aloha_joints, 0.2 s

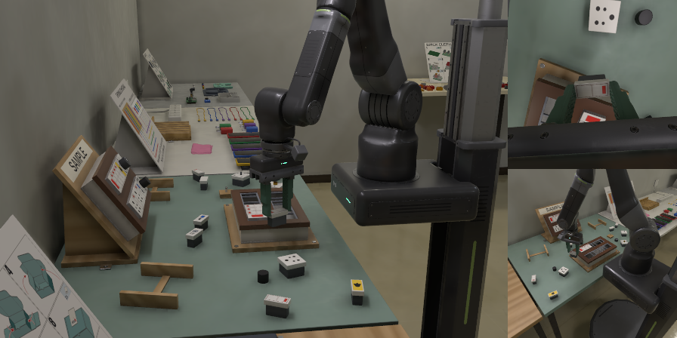R joints -39 37 115 1 28 -79, 366 170 114, 0 0 -100, 89 46 0, 44. Torso joints 506. Base. Camera 552 1292 544, -11 -95 -29, -99 12 -1
[-0.688, 0.647, 2.006, 0.014, 0.489, -1.372, 0.40, 0.506, 0.000, 0.000, 0.000]

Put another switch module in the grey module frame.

[-0.522, 0.636, 2.044, -0.002, 0.467, -1.332, 0.31, 0.506, 0.000, 0.000, 0.000]
